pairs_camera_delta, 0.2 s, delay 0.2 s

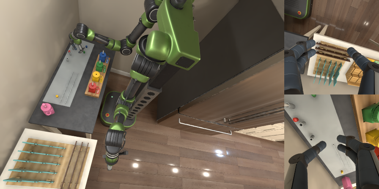R -530 -370 1115, -25 44 86, 88 48 1, 23, tips 0 -20 145, 12 20 147, -12 20 147. L -190 351 769, -33 41 85, 8 91 -40, 70, tips 0 44 146, 12 -43 147, -12 -43 147. Base. Camera 2012, 33 -40 -85

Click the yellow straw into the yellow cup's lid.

R: position x=-64 y=-112 z=+32 rotation rx=-0.6 ry=+0.2 rz=+1.6 grip=+1 thumb thumb_x=+0 thumb_y=+0 thumb_z=+0 index index_x=+0 index_y=+0 index_z=+0 middle middle_x=+0 middle_y=+0 middle_z=+0 | L: position x=+0 y=+0 z=+0 grip=+1 thumb thumb_x=+0 thumb_y=+0 thumb_z=+0 index index_x=+0 index_y=+0 index_z=+0 middle middle_x=+0 middle_y=+0 middle_z=+0 | base forward=+0 left=+0 turn_left=+0.0
